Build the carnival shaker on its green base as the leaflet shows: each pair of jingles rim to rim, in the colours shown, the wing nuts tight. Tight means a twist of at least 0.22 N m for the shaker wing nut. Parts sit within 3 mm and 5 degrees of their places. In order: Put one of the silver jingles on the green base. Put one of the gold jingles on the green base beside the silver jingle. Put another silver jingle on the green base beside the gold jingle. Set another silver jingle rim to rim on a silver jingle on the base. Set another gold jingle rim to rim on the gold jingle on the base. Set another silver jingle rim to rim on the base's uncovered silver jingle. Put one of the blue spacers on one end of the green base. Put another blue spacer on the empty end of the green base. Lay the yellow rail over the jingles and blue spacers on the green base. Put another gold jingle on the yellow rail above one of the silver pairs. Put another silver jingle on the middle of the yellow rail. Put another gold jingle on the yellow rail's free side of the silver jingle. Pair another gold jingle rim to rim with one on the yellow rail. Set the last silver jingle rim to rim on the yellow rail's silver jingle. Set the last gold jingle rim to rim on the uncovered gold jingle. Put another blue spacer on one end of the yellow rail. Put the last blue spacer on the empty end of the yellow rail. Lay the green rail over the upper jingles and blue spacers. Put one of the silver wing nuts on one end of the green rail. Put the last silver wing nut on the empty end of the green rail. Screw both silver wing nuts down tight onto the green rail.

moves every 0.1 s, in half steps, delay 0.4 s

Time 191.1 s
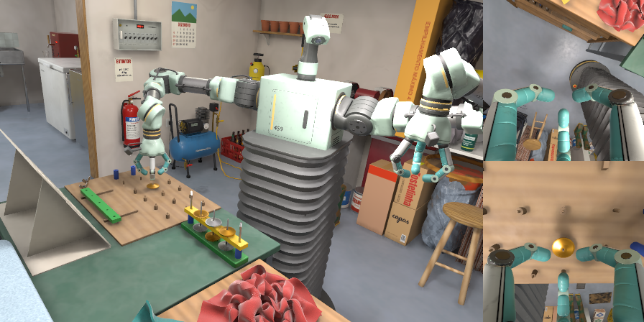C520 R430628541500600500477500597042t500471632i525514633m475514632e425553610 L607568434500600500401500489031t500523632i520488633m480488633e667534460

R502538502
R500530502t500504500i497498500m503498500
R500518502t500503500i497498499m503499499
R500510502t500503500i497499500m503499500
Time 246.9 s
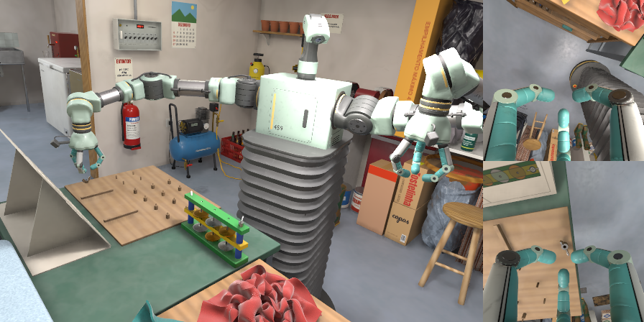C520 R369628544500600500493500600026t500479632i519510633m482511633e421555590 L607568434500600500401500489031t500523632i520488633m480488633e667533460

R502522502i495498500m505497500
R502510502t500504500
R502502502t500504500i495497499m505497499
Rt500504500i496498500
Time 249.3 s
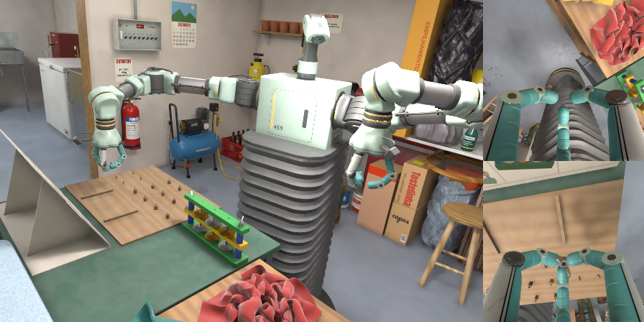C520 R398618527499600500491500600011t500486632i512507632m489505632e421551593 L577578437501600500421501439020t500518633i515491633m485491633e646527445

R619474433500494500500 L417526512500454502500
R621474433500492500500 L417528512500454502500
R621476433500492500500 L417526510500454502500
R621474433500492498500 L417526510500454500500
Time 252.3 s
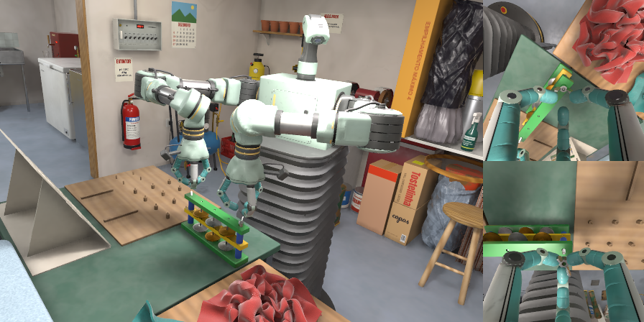C520 R473606483500600500477500597011t500486632i512507632m489505632e431545539 L510603444500600501533500406021t500519633i516491633m484490633e580541434

R504526504
R502524502
R502524502i497498498m502500499
R502518502t500501500i499499500m501500500
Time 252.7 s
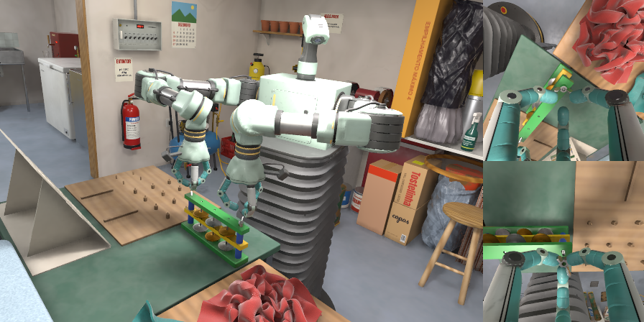C520 R473608483497600501477499597011t500486632i512507632m489505632e431545538 L510603444501600500533500406021t500519633i516491633m484490633e580541434

R502510502500500502500t500499500i501500500m499500500
Rt500498500i502501500m498501500
Rt500496500i503502500m497502500
Rt500495500i503503500m496503500
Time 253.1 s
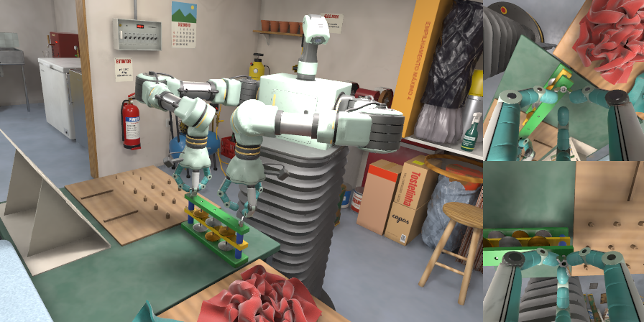C520 R474613483495600501477498597011t500486632i513507633m489505632e432547537 L510603444501600501533500406021t500519633i516491633m484490633e580541434

Rt500495500i504503499m494504500
Ri503502500m495504501
hold
R500486502500500496500t500502500i498499500m501500500 L502500502500492502500
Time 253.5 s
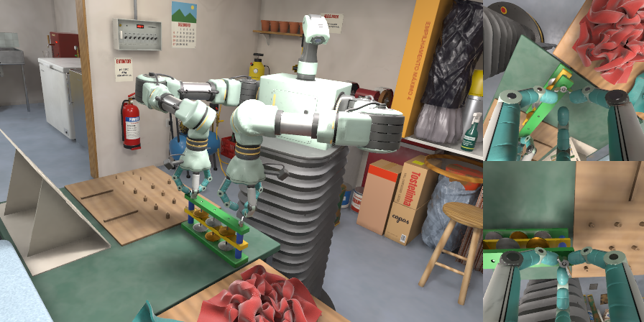C520 R474614483494600501477498597017t500483632i515508633m487507632e432548537 L510603444500600501533500406021t500519633i516491633m484490633e580541434

R500468502499500490500m502499500 L502506502498478502500
R500458500499476488500i498499500 L500512500498464502500
R502462498499436492500 L498514500498456500500
R504474496500396496500 L496516500500454500500
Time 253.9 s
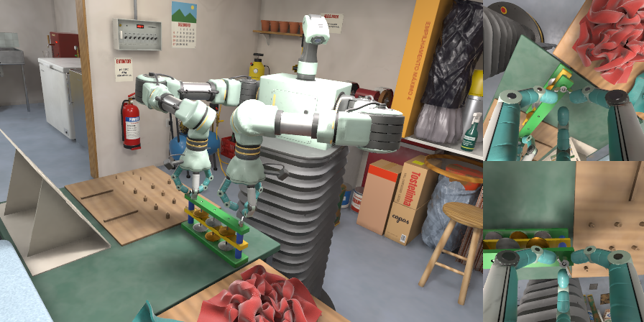C520 R474614483494600501477498597026t500479632i518511633m482510632e432548537 L510603444501600501533500406021t500519633i516491633m484490633e580541434

R506486498500374498500 L494516500500454500500
R508494499500366500500 L494512500500454500500
R508496501500364500500 L496506500500454500500
R508498505500364500500 L496502498500454500500
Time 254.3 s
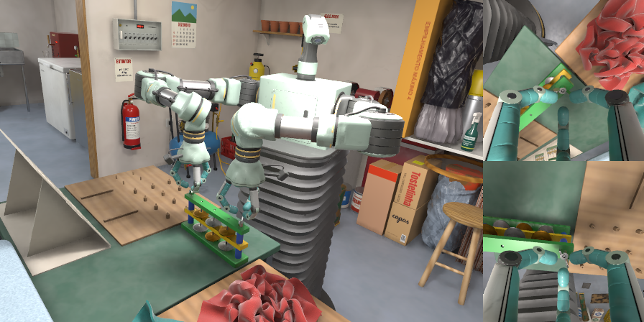C520 R474608483500600500458500591022t500481632i516509633m484509632e431545539 L510605444500600500551500414021t500519633i516491633m484490633e580543434

R509496507500364500500 L496498496500454500500
R507498512500364500500 L498498496500456500500
R503496510500364500500 L500498498500456500500
R499508510500388500500 L502508500500462500500
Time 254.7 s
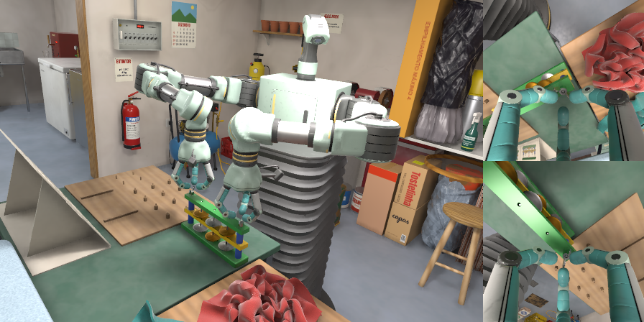C520 R475607483500600500407500536021t500481632i516509633m484509632e432540538 L509607444500600500572500431021t500519633i516491633m484490633e578546434

R498522506500430500500 L502524500
R502532502500492498500 L502530502500516500500
R504524498500558500500 L498524506500570500500
R504512494500604500500 L499510510500616500500
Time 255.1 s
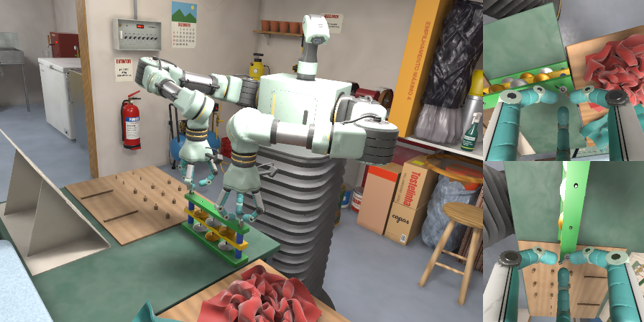C520 R475607484500600500405500469021t500481632i516509633m484509632e433536538 L508608443500600500586500449021t500519633i516491633m484490633e578548434

R503502492500628500500 L499502514500640502500
R503498492500636500500 L503498514500646502500
R501498492500636500500 L505498514500648500500
R499498492500638500500 L509498511500648500500i502501500
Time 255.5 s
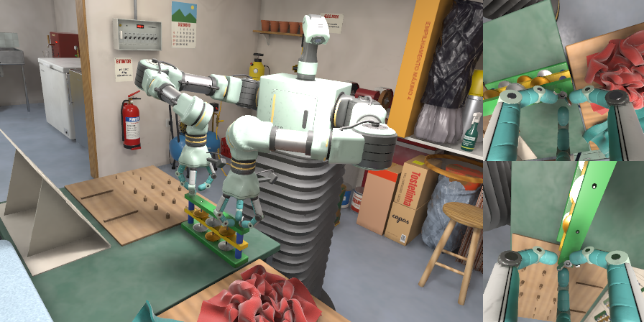C520 R475612484500600500409500458021t500481632i516509633m484509632e433537538 L508612443500600500580500440021t500519633i516491633m484490633e578550434

R495498492500636502500 L509498511500650500500
R494498494500636502500 L511496509500650500500
R494498494500636502500i499502500 L513496507500650500500
R494498496500638500500m501498500 L514498503500648500500t500499499i502501500
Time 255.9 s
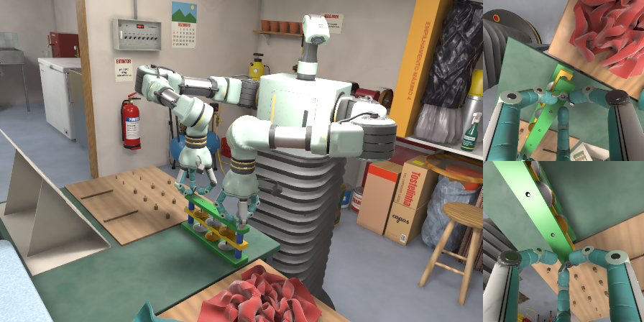C520 R475612482500600500403500525022t500481632i517508633m483510633e433542537 L508612445500600500519500402021t500519633i515490633m484490633e577546434

R492498499500638500500e496542502 L514498501500648502500i502501500
R492498501500636500500e494542502 L514498499500650502500
R492498503500636502500 L514496497500650500500i502501500
R492498505500636502500 L512496495500650500500
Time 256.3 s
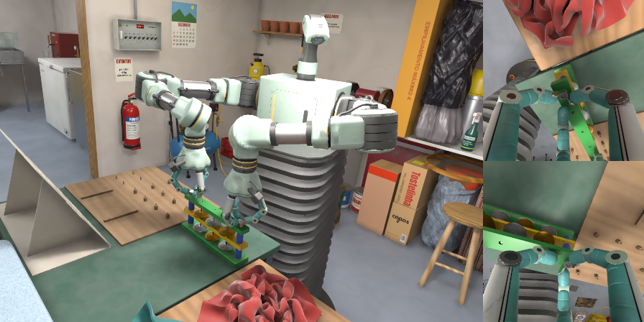C520 R474612481500600500458500591022t500481632i516509633m483510633e432546537 L509612446500600500429500430022t500519633i515490632m484490633e577541434

R492498507500636502500 L510496493500648500500
R493498509500636500500m501498499 L507498491500650500500i502502501
R495498510500636500500 L505498490500650500500
R497498510500636500500 L503498490500650500500
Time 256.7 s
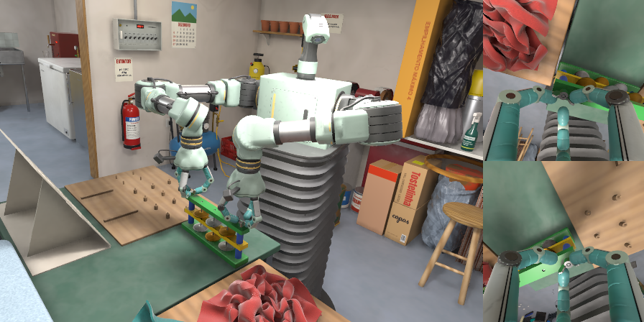C520 R473612481501600500526500597022t500481632i516509633m484510633e431552538 L511612446500600500400500498022t500519633i516490632m484490633e579537435

R499498512500636502500 L499496490500648500500
R501498512500638502500 L497498492500650500500i501501500
R503498512500638502500 L495498492500650500500t500498500
R505498512500636500500 L494498494500650500500i500501500
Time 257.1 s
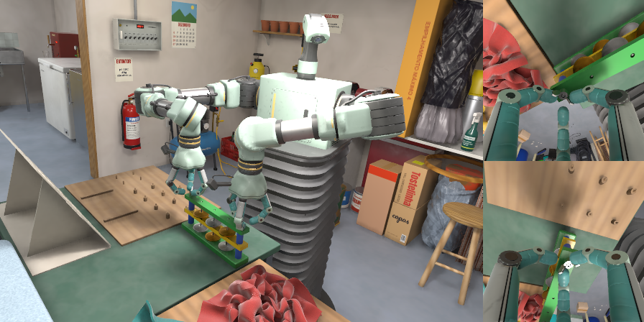C520 R471612482501600500591500541022t500481632i516510633m484510633e431558539 L512612444500600500442500581022t500519632i517491633m484490633e579534435

R509498511500636500500m500498499 L492498495500650500500
R509498507500612500500e504522498 L492498499500624500500
R506498506500572500500 L496498500500578500500t500500499
hold
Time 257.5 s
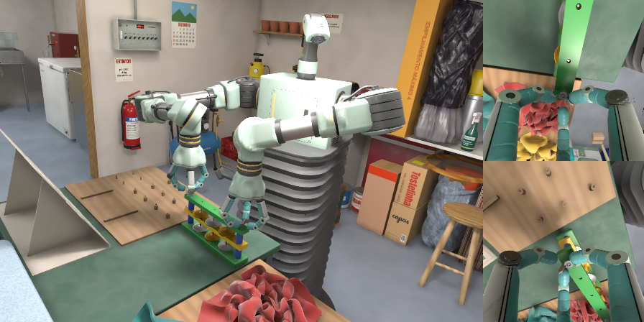C520 R471612484500600500593500463022t500481632i517510633m484510633e431564540 L512613442500600500524500597022t500518633i517491633m484490633e578531436

hold
hold
Ri499501500
R500496500500492500500 L502496502500492500500i500501500
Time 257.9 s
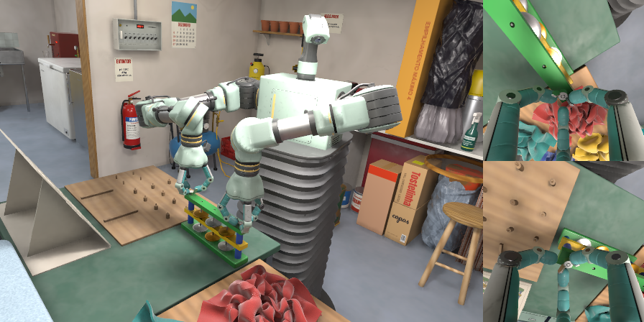C520 R472612485500600500557500418021t500481632i516509633m484509632e431568540 L510613442500600500578500563021t500518632i516491633m484490633e577530437

R498484498500452500500 L506484504500452500500
R496474496500406500500 L508474503500406500500
R496468494500370500500 L511468507500370500500
R497474492500356500500i500499500m500501501 L511474507500356500500t500500501
R499482492500352500500 L509482509500354500500i500499500
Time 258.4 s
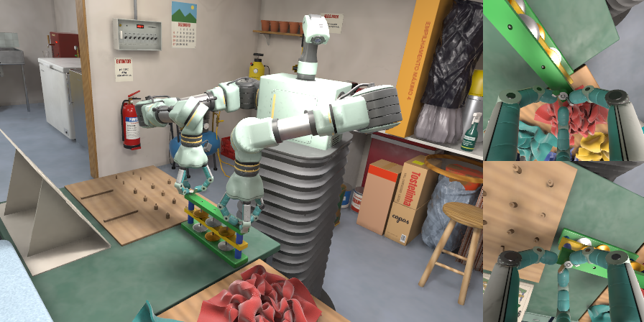C520 R472612485500600500556500417021t500481632i516510633m484509632e431568540 L510613442500600500578500562021t500518632i516491633m484490633e577530437

R503490492500352500500 L505492510500352500500
R506494494500352500500 L501496510500352500500
R508498495500352500500 L499498510500352500500
R506498498500352500500 L499498508500352500500
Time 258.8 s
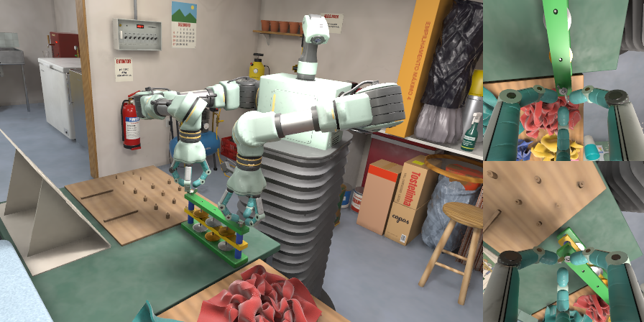C520 R471609484500600500590500456021t500481632i516510633m484508632e430560540 L511609442500600500538500593021t500518632i517491633m484490633e579529437

R506498500500352500500 L498498506500352500500
R506496500500352498500 L500498506500352500500
R506496502500352498500 L500498504500352500500
R506496502500352498500 L500498504500352500500
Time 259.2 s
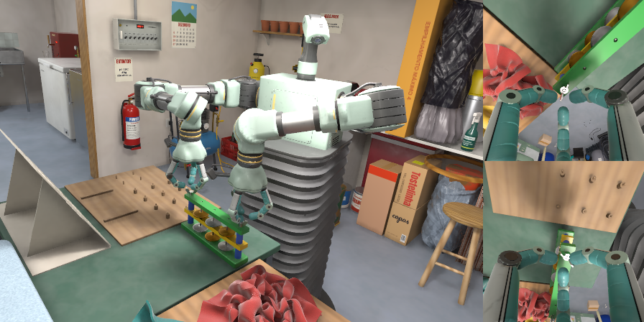C520 R471607482500600500587500549021t500481632i516509633m484509633e431552539 L511608444500600500445500584021t500518633i516491633m484490633e579530436

R504496502498352500500 L500498502500352500500
R504498502500352500500 L500498502500352500500
R502498502500352500500e506478496 L500496502500350500500
R502498500500352500500 L500498504500350500500
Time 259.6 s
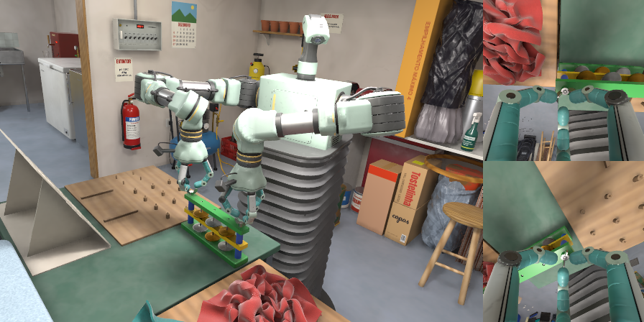C520 R472608482500600500520499598021t500481632i516509633m484509633e431546539 L511608445500600500401500513021t500518633i517490633m484490633e579533435

R502498500500352500500 L502498506500352500500
R504496498500352500500 L502498506500352500500
R506496498500352500500 L502498506500352500500
R506496498500352498500 L500498506500352500500
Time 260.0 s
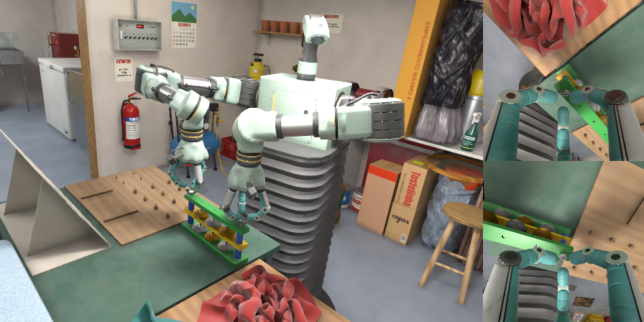C520 R472607482500600500448500585021t500481632i516509633m484509633e432541539 L511608445500600500418500442021t500518633i517490633m484490633e580536435

R508498497500352498500 L499498508500352500500
R508498499500352500500 L495498508500352500500
R510498501500352500500 L493496509500352500500
R510498505500352500500 L492498505500352500500
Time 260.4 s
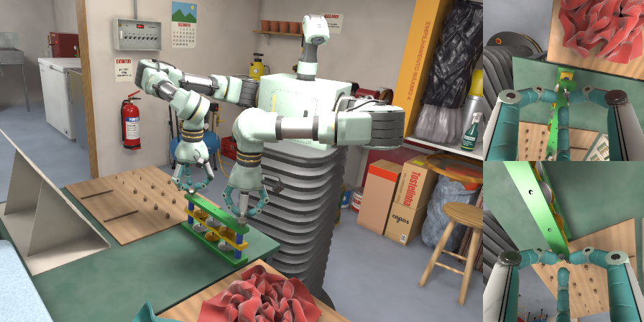C520 R473607482500600500400500505021t500481632i516509633m484509633e433537538 L511608445499600500502500400021t500518633i517490633m484490633e580540434

R511500507500360500500 L492500501500360500500
R508514505500398500500 L496516500500400500500
R504528504500452500500 L498528500500454500500
R500530500500528500500 L504530502500528500500
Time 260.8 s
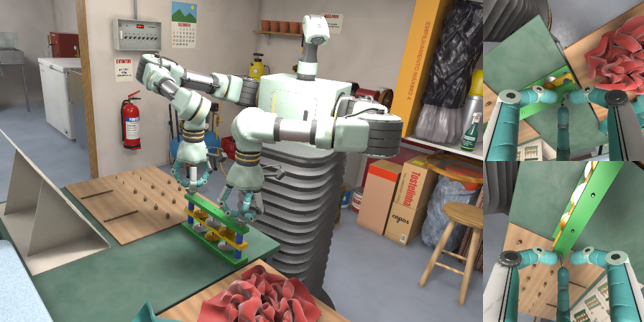C520 R474607481500600500431500428021t500481632i516509633m484509633e434533537 L510608446500600500577500436021t500518633i517490633m484490633e579544434

R496518496500590500500 L508518503500590500500
R492506495500630500500 L512506503500630500500
R490498497500646500500 L514498503500644500500
R490498501500648500500 L514496499500648500500
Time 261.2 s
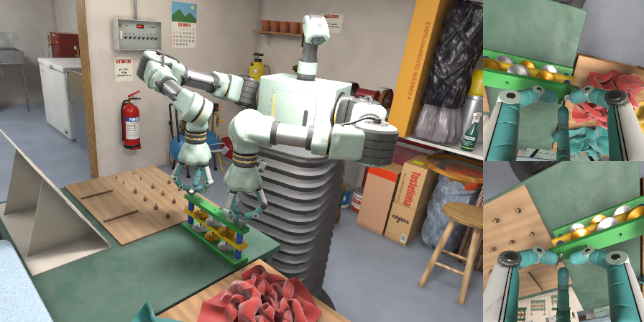C520 R475609482500600500486500401021t500481632i516509633m484509633e435531536 L509609446500600500600500493021t500518633i517490633m484490633e578549433

R490498503500650500500t500501501 L512498497500648500500t500501500
R490498505500648502500 L510498493500648500500
R490498507500648502500 L510498493500648500500
R493498509500648502500e490538507 L507496491500648500500
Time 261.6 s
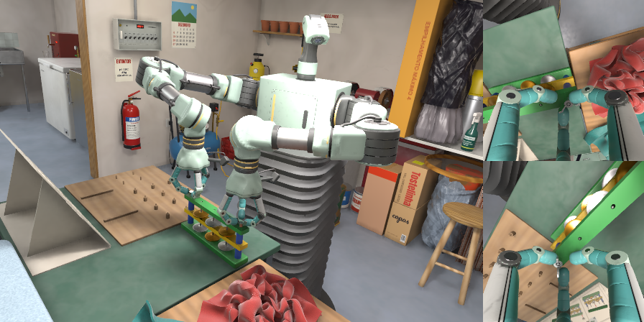C520 R474612481500600500434500425021t500481632i516509633m484510633e434536536 L510613446500600500579500439022t500518633i517490633m483490633e579547433

R495498510498648500500t500501499m499499499e489538511 L505498492500648500500
R497498512498650500500e491540509 L501498490500648500500m502500500
R499498512500648500500 L499498490500648500500t500500499
R501498514500648500500 L497496492500650500500m502500499
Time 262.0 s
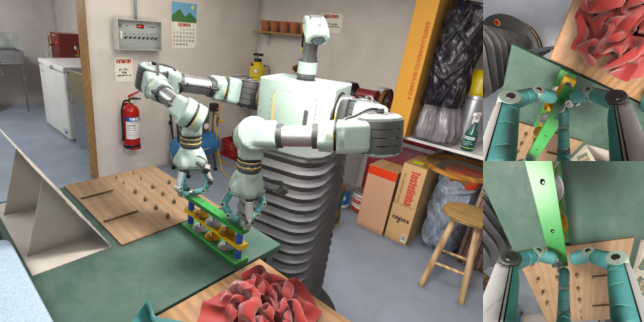C520 R472612481500600500400500502021t500481633i516509633m484510633e432540538 L512613445500600500505500400022t500519633i517490633m483490633e580542433

R503498514500648500500 L495498492500650500500m502500499
R505498512500650502500 L494496494500648500500
R509498511500650500500 L492496497500648500500
R511498509500648500500 L490496499500648500500
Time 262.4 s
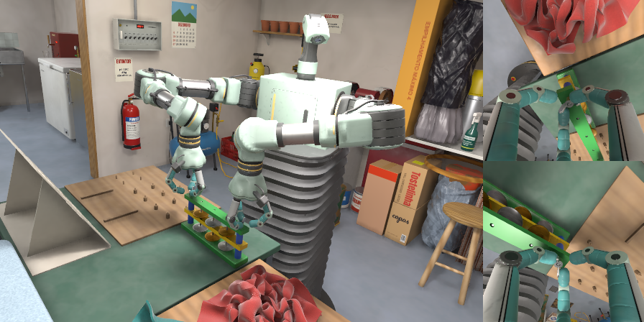C520 R471612482500600500428500570021t500481633i516509633m484510632e430546540 L512613444500600500436500423022t500519633i517490633m483491633e580538434

R513498507500648500500m499498501 L490498501500650500500
R512498505500648500500 L490498503500648502500t500499501
R514496503500648500500 L492498505500648502500
R514498501500648500500t500501499 L493498509500648500500
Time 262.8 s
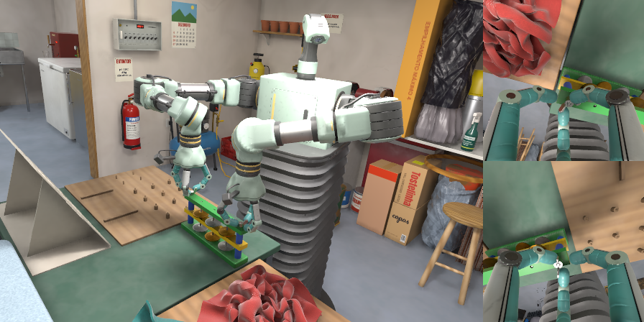C520 R471612484500600500517500599021t500481633i516509633m484510632e430551541 L511613442500600500400500509022t500519632i517490633m484491633e578535435

R514498497502648500500 L495498510500650500500
R512498495502650500500 L497498510500648500500
R510498493500650500500 L499498512500648500500
R507498491500648502500 L501498512500648500500t500501500
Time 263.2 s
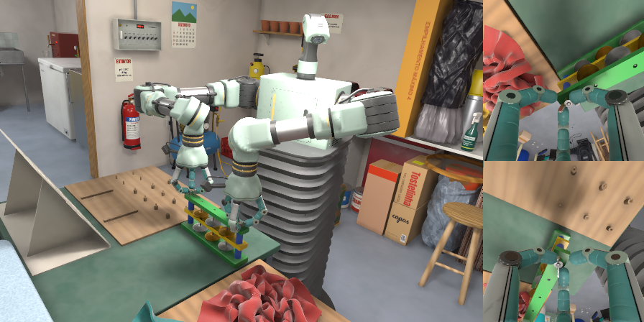C520 R473612485500600500586500552021t500481633i516509633m484510633e430558541 L509613442500600500442500582022t500518633i517490633m484490633e576533436

R505498492500640500500 L503498512500642500500
R504498494500600500500 L503498510500602500500
R504498498500554500500m499499500
L502496504500518500500m501501499
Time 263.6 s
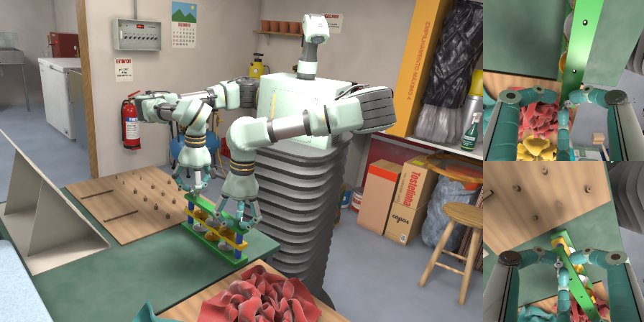C520 R475612484500600500595500468021t500481632i516509633m484509633e432564539 L507613443500600500524500597021t500518633i517490633m484490633e574531437

hold
Rm499499499
R502498502500500500500
R500490504500474500500 L502490500500474500500
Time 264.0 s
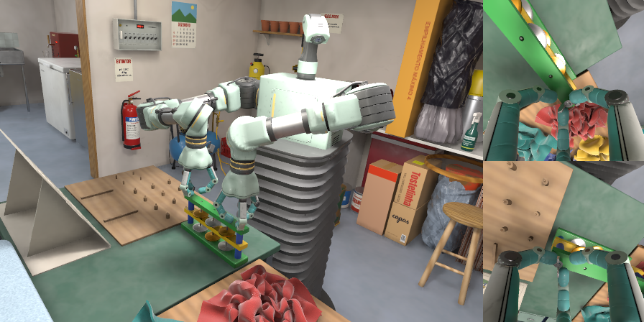C520 R475612483500600500559500419021t500481632i516509633m484509633e433570537 L508613445500600500577500564022t500519633i517490633m484490633e574530438

R501478508500430500500t500500501m499499500 L502478496500428500500
R497470510500386500500e488452505 L501470492500386500500
R497470512500362500500e488448507 L501470490500360500500m500500501
R495478510500354500500m501501501 L505480492500354500500
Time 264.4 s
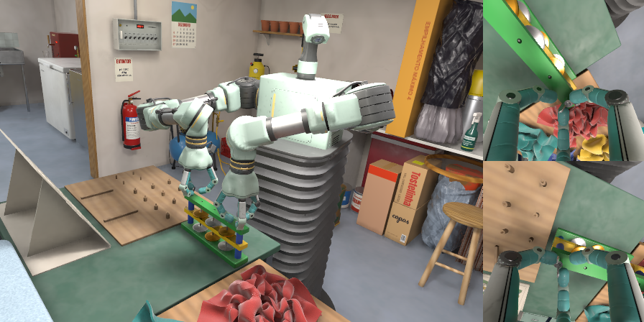C520 R475612483500600500556500417021t500481632i516509633m484509632e434570537 L508613445500600500579500562022t500519633i517490633m484491632e574530438

R494486506500352500500 L508488493500352500500
R492494503500352500500m501501500 L510494495498352500500m499500500
R494498500500352500500 L510498497498352500500
R494496498500352500500 L510498499500352500500
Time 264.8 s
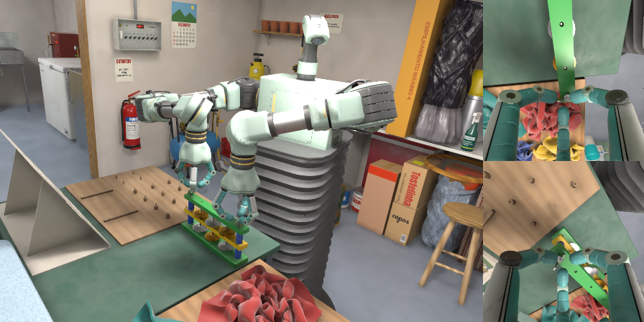C520 R475609485500600500594500465021t500481633i516509633m483508632e432563538 L508609444501600500527500596021t500519633i517490633m485491632e574529438

R496496500500352500500 L508498503500352500500
R498496498500352500500 L506498504500352500500
R500498498500352500500 L506498506500352500500
R500498498500352500500 L506498504500350500500
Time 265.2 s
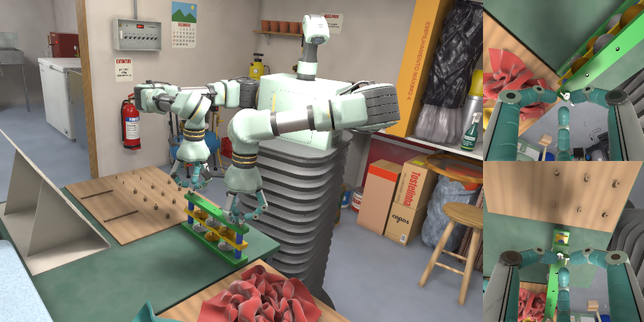C520 R473608485500600500587500549021t500481633i516509633m484509632e430555540 L509608442500600500445500584022t500519633i517490633m484491633e576529437

R500498500500352500500 L504496502500350500500
R500496500500352500500 L504498502500350500500
R500496502500352500500 L502498502500352500500
R500496502500352500500 L504498502500352500500
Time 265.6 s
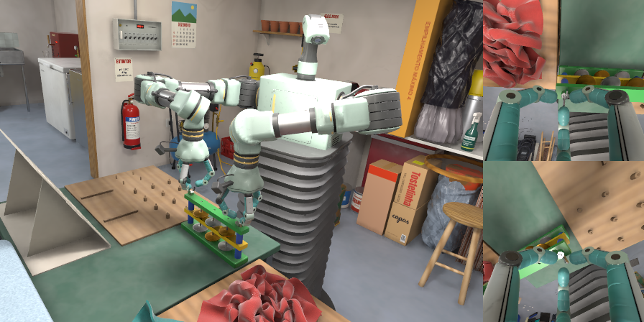C520 R473608484500600500520500598021t500481633i516509633m484509632e430548540 L509608443500600501401500513022t500519633i517490633m484491633e578532436

R500498502500352500500 L504498502500352500500
R498498502500352500500 L504496502500352500500
R498498500500352500500 L506498502500352498500
R496498500500352500500e504486498 L506498500500352498500
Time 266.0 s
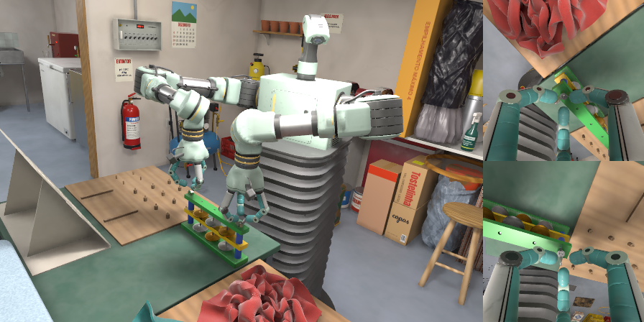C520 R472608484500600500448500585021t500481633i516509633m484509632e431543540 L510608443500600501419500441022t500519633i517490633m484491633e579534435

R496496498500352500500 L508498499500352500500
R496496498502352500500 L508498501500352500500
R496496496502352500500 L510498505500352500500
R498498494500352500500 L509498507500352500500
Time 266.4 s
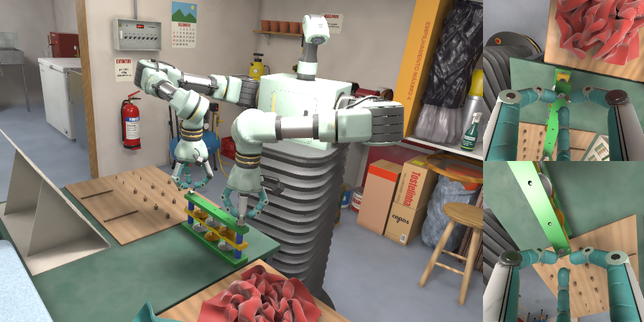C520 R472608484500600500400500505021t500481633i516509633m484509632e431538541 L510608443500600500502500400022t500519633i517490633m484491633e580537434

R501498492500352500500 L507498512500350500500
R501506492500378500500 L505506510500376500500
R504524496500424500500 L505524508500422500500
R502532502500492500500 L502530502500492500500
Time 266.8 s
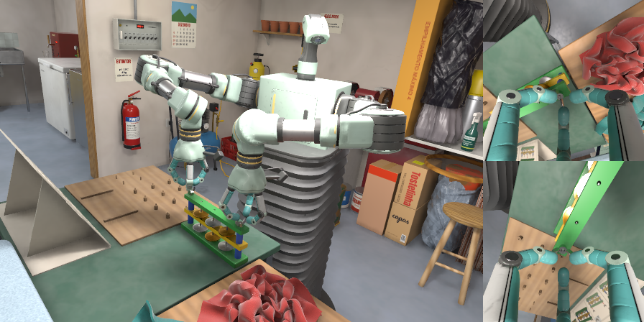C520 R471608483500600500423500436021t500481633i516509633m484509632e432534540 L511608443500600500570500429022t500519633i517490633m484491633e581541433

R501524508500562500500 L502524496500562500500
R501510512500612500500 L497510492500614500500
R501500514500640500500 L497502492500640500500
R503500514500646500500 L494498494500648500500
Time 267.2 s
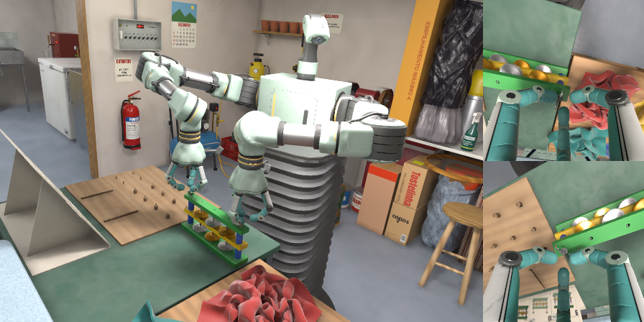C520 R471610482500600500487500401021t500481633i516509633m484509632e433532539 L512610444500600500600500496022t500519633i517490633m484491633e582546433

R507498514500648500500t500500499 L494498494500648500500
R509498511500648500500 L492498497500648500500m501498500
R511498509500648500500 L490498499500648502500i499502499
R511498507500650502500t500499500 L490496501500648502500
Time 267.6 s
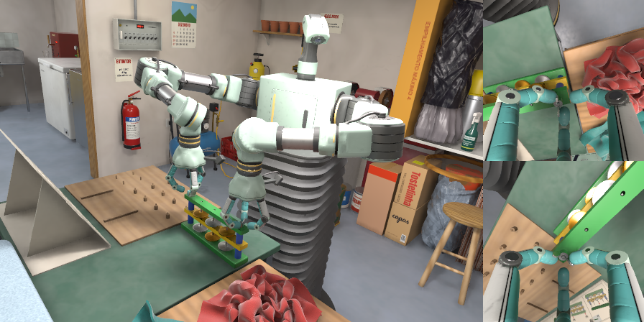C520 R471612484500600500433500426021t500482633i517509633m484509632e432536540 L512613443500600500580500439022t500519633i517490633m483492633e581545433

R512498505500650502500 L490496505500650502500m501498500
R514498501500648502500i499500499 L492498507500650500500
R514498499500648500500 L493498509500650500500
R512498497500648500500 L495498510500648500500m501498500
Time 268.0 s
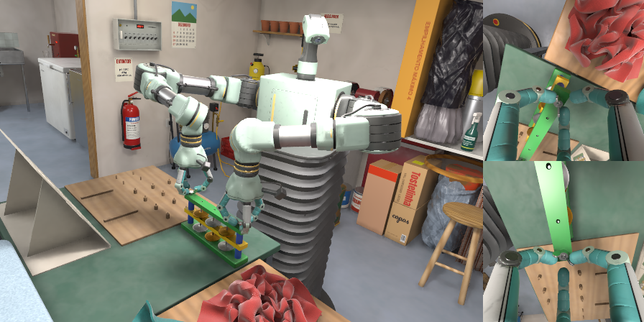C520 R472612485500600500400500491021t500482632i517509633m484509632e431541541 L510613442500600500517500401022t500519633i517490633m483492633e579541434

R512498495500648500500 L495496510500648502500
R510498493500648502500 L499496512500648502500
R509498491500648502500e505542488 L501496512500648502500m501498500
R505498490500650502500e507546485 L503498514500648500500
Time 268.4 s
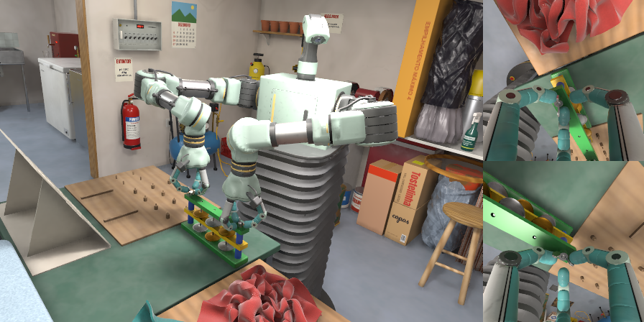C520 R474612485500600500436500577022t500481632i517509633m484509632e430545540 L508613443500600501428501431022t500519633i517491633m483491633e577538435

R503498490500650500500t500500501i499500500 L505498512500648500500e492484507
R501498490500648500500i498500500 L507498512500650500500i498501500
R497496490500648500500 L511496509500650500500m501498500
R495500492500648502500 L513498509500650502500i498501499
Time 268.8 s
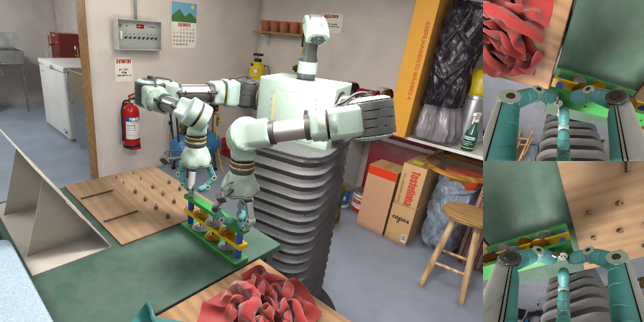C520 R475612484500600500517500599022t500481632i517509632m484509632e431551539 L507613444500600501400500509022t500519633i517491633m484491633e575535436

R494498494500648502500 L515498507500648500500
R494498496500648502500 L514498503500648500500
R492498497500648500500e508548497 L514498501500648500500m501499500
R490498501500648500500 L512498499500648500500
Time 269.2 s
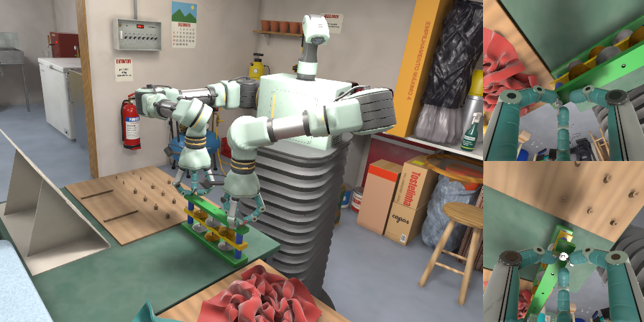C520 R475612482500600500580500560022t500481633i516510633m484509632e432558537 L508613446501600500434500575022t500519633i516491633m484490633e575532437

R490498503500648500500t500500499i500500499 L512496497500648500500i499501499
R492498505500622502500 L510496495500622500500
R496498502498578502500 L508498497500578500500
L504498500m500500499
